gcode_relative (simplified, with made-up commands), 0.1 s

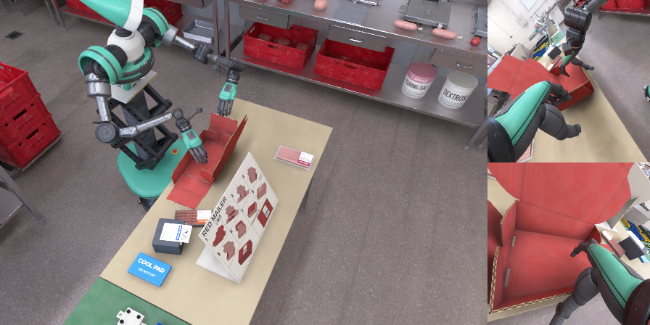R 546 -213 836, 7 8 -99, 86 -51 2, 96, tips 15 -36 106, 18 102 119, 6 130 108, -13 131 104, -31 125 83. L 571 12 948, 0 -8 -100, -7 99 -8, 57, tips 15 -12 125, 21 -82 125, 4 -86 126, -13 -83 122, -28 -84 109. Base. Camera 1221 -1161 2119, -27 59 -77, 90 43 1

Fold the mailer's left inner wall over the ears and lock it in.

T1 G91 G1 X-0.1 Y0.2 Z-2.0
T1 M100 (index) 0.8 4.2 -2.6
T2 G91 G1 X0.0 Y0.0 Z0.0 A0.0 B0.0 C0.0 S56.9
T2 M100 (middle) 0.0 2.4 0.0
